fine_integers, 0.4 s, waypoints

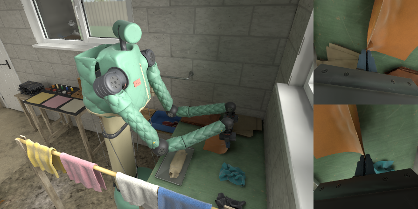R 781 139 906, 17 0 -99, 99 0 17, 3. L 780 368 906, 17 0 -99, -99 0 -17, 3. Base. Camera 765 -1029 1974, -37 77 -53, 92 40 -6
78056,13943,90588,21318,21302,1838,268,77982,36797,90600,-21321,21336,-1799,279,0,0,0

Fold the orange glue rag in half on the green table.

79985,13770,88906,21262,21241,1849,375,79884,36796,88888,-21316,21330,-1787,299,-19,-1,0
